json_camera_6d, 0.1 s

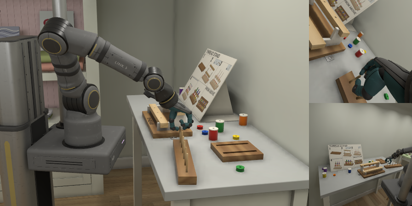R 90 95 1190, 0 97 26, 93 -10 37, 6, tips 14 26 90, 15 53 91, 6 37 62. Base. Camera 465, 0 -97 -26
{"arm": {"position": [0.090, 0.095, 1.190], "rotation": [-0.379, -0.240, 0.894, 0.925, -0.095, 0.367], "gripper": 0.006, "thumb": [0.014, 0.026, 0.090], "index": [0.015, 0.053, 0.091], "middle": [0.006, 0.037, 0.062]}, "base": [0.000, 0.000, 0.000]}

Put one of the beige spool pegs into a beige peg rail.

{"arm": {"position": [0.088, 0.095, 1.193], "rotation": [-0.387, -0.238, 0.891, 0.922, -0.098, 0.374], "gripper": 0.006, "thumb": [0.015, 0.026, 0.091], "index": [0.015, 0.052, 0.092], "middle": [0.006, 0.037, 0.062]}, "base": [0.000, 0.000, 0.000]}
